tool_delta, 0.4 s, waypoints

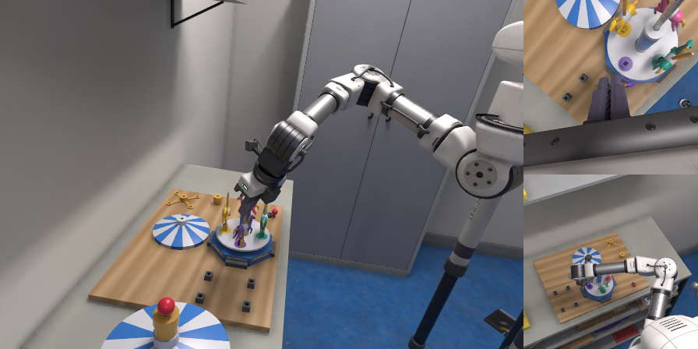R 10 415 683, -30 91 28, 68 0 73, 3. Base. Camera 611, 5 42 91, 99 -12 0

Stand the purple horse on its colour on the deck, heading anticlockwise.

R506507500485499533497 B500500500
